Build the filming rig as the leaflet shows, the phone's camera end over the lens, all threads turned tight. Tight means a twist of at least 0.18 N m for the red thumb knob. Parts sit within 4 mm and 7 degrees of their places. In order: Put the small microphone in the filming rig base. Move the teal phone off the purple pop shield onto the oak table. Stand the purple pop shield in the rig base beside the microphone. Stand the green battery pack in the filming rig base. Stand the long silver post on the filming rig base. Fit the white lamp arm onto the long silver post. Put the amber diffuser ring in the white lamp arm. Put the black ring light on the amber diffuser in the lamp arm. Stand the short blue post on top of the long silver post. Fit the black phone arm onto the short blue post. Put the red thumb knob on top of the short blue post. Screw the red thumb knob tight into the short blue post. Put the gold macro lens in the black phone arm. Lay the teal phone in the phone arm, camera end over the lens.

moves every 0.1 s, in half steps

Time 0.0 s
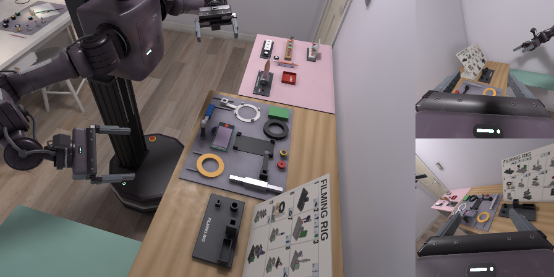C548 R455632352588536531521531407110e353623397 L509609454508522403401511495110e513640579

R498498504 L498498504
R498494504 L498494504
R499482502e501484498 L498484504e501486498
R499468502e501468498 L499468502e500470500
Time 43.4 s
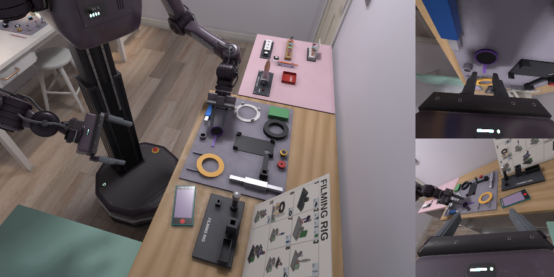C548 R443655379586550515493539408110e326571366 L512696436485577437597500477034e472634534

L489536469
L492532473
L495526481499498497500
L495518487
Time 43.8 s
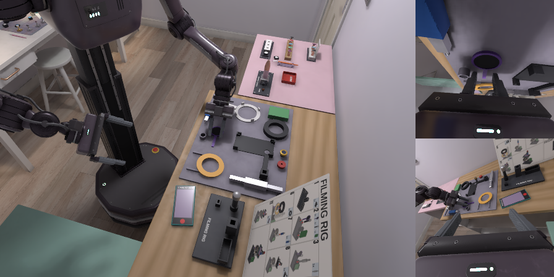C548 R443655379586550515493539408110e326571366 L511703430486577437598500478034e472636529

L497512492500500500500
L500506496
hold
hold
L498498504500500500466
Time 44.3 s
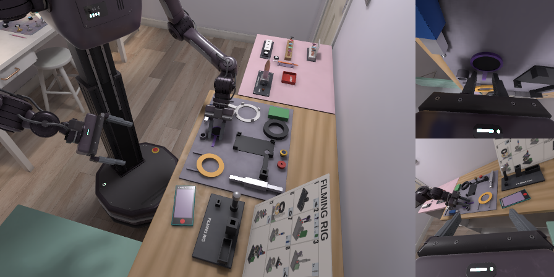C548 R443655379586550515493539408110e326571366 L511705429486577437598500478034e472636527

hold
hold
hold
hold
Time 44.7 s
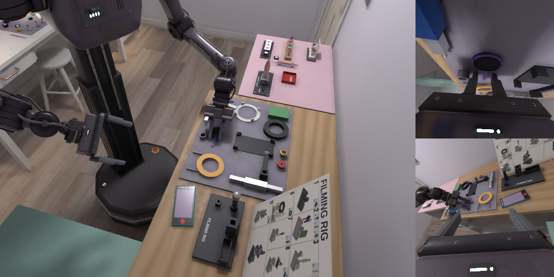C548 R443655379586550515493539408110e326571366 L511704429486577437598500478022e472636527

hold
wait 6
L500500500
hold
hold
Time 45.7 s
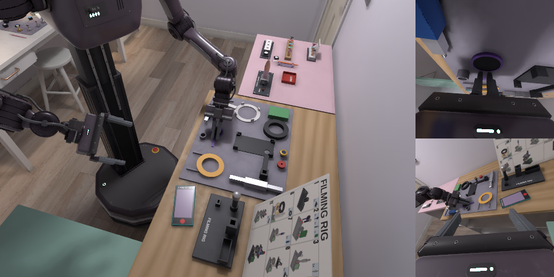C548 R443655379586550515493539408110e326571366 L511704429486577437598500478008e472636527

L499482502
L499460502501500498500
L499446497501504492500
L498444488505510485500
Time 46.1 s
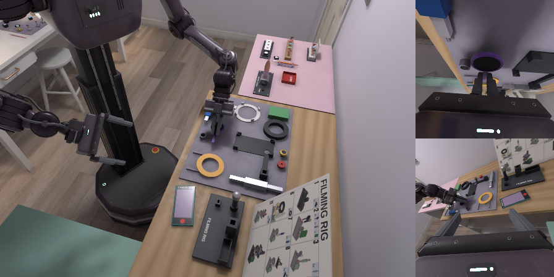C548 R443655379586550515493539408110e326571366 L511696428488578439597496476008e473636529

L499454478510518472500
L500468465514528458500e521500483
L500478461516532453500
L500480461520532454500
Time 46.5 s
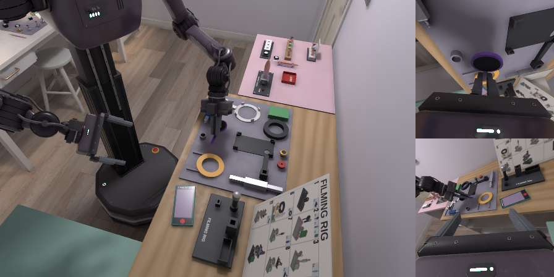C548 R443655379586550515493539408110e326571366 L511689420502586449584472455008e477635526

L499480462522532455500
L499480462522532455500
L498482464523532458500
L499484467523530462500
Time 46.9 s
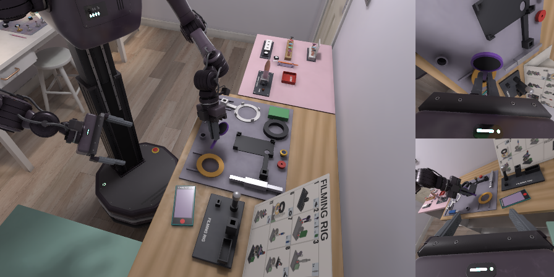C548 R443655379586550515493539408110e326571366 L510685411520590462558458430008e486634518

L501486472519524471500
L502488481513518480500
L499492493507510488500
hold
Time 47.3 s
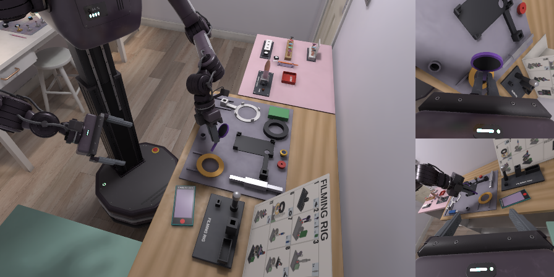C548 R443656379586550515493539408110e326571366 L511684408529590468544458421008e491632511

hold
L501500503
hold
B506497495
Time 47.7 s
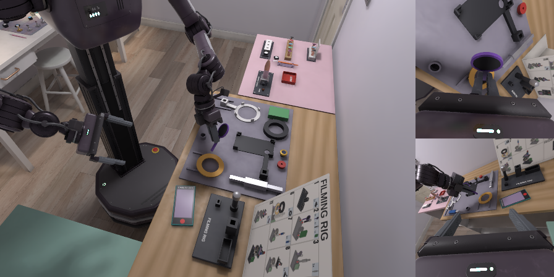C548 R443655379586550515493539408110e326571366 L511684408528590467544458421008e491632511

L499498502 B516493485
B527488475
L501502492502500501500 B536483467
B543480462
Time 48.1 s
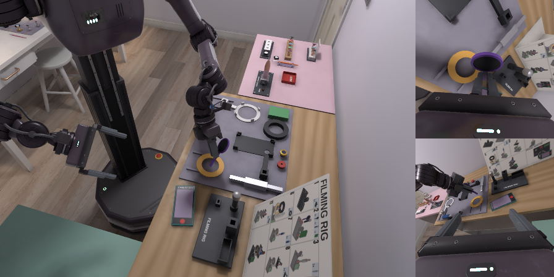C548 R440655363586550507485539409110e323571360 L510684386525590465537458417008e497633494

B546479459
B545479458
B542480461
B536483466
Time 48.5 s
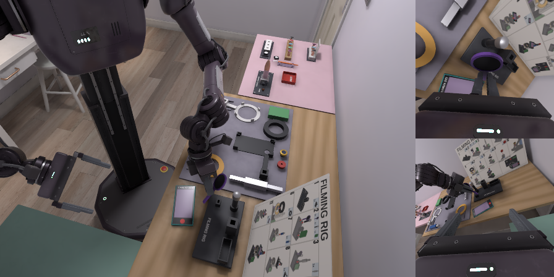C548 R432656338587550497474539412110e315571351 L504684352521590463527458413008e506633461

B528487474
B518492483
hold
hold
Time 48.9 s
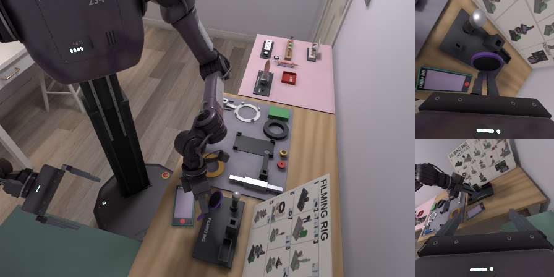C548 R429656330587550493471539413110e312571348 L501684341519591462523458412008e508633447

hold
hold
hold
hold
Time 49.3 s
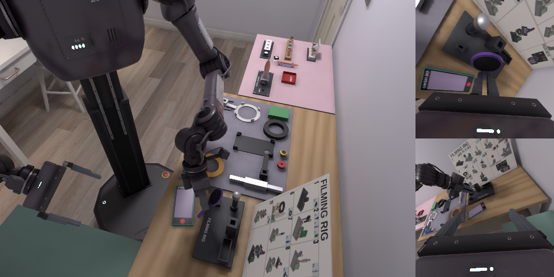C548 R429655331587550493471539413110e312571347 L502684342519590462523458412008e508633447

hold
hold
hold
hold
